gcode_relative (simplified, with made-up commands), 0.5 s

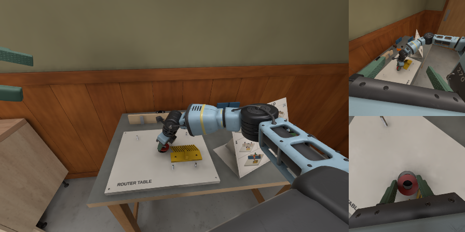R 587 -140 56, 28 21 -94, 59 -80 0, 51. L 401 140 526, 25 -88 -40, -96 -17 -21, 110. Base. Camera 106 -31 592, 77 -28 -57, -34 -94 0

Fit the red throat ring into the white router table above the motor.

T1 G91 G1 X5.0 Y5.3 Z-13.8 A0.0 B0.0 C0.0 S40.9
